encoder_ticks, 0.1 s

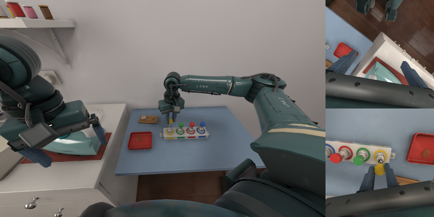R joints 89 58 -91 108 -91 89 -125, 441 -268 111, 0 -1 -100, 10 99 -1, 25. L joints 104 30 -80 116 -71 100 -91, 343 75 247, 0 0 -100, 0 100 0, 110. Torso joints 352. Base. Camera 105 -41 494, 70 -38 -61, -48 -88 0
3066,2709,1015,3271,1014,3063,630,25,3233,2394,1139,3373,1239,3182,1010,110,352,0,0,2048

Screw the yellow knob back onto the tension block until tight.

3051,2709,1009,3278,1003,3048,638,16,3233,2394,1139,3373,1239,3181,1010,110,352,0,0,2048
